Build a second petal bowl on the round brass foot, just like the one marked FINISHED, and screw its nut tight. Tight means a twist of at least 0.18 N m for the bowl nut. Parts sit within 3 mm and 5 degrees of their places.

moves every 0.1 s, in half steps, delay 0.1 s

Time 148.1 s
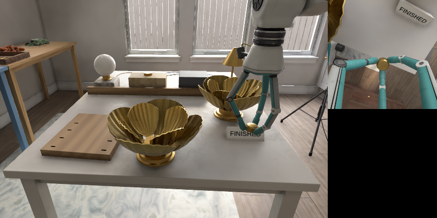C525 R550566371500600501600500501024t500482699i516510699m484509699e562461294

R384470535498386502500
R382478534500386502500
R382486534500386502500
R383494532500384500500t500506498i490494497
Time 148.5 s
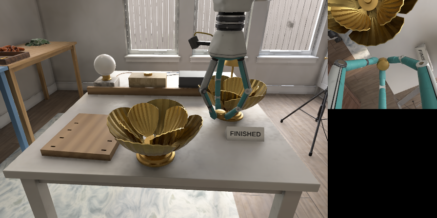C525 R531561377500600501577500564024t500483699i516510699m484509699e562466303

R382502534500384500500
R382514534500384500500
R384526535500386500500t500507498i489493496
R389544531500392500500e483534560
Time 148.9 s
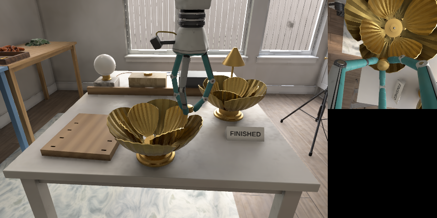C525 R511561382500600501518499598024t500482699i516510699m484509699e559474317

R400562530500400500500
R423576524500422500500
R447582517500448500500t500508498i488493496m511495496
R472570508500474500500
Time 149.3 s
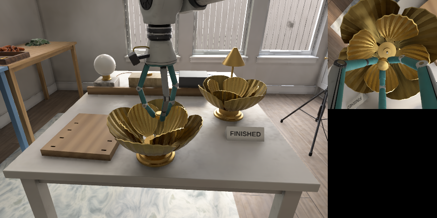C525 R495571387500600500464500593024t500482699i516510699m484509699e554482330

R489552504
R496530501
hold
R498506502500500500500
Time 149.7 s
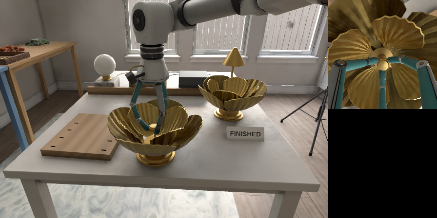C525 R492580387500600500457500590024t500483699i516510699m484509699e553485331

hold
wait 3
R500504502
R502504502
hold
